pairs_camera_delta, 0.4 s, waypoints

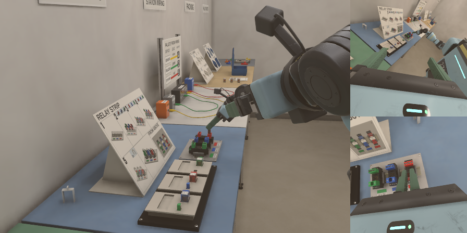R 149 43 1472, -65 68 35, 23 -27 93, 8. L 141 -32 517, -10 7 99, 92 -37 12, 110. Base. Camera 542, -3 -96 -28

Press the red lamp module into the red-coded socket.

R: position x=-1 y=+0 z=+3 rotation rx=+0.9 ry=+0.4 rz=+0.1 grip=-7 | L: position x=+0 y=-1 z=+1 | base forward=+0 left=+0 turn_left=+0.0
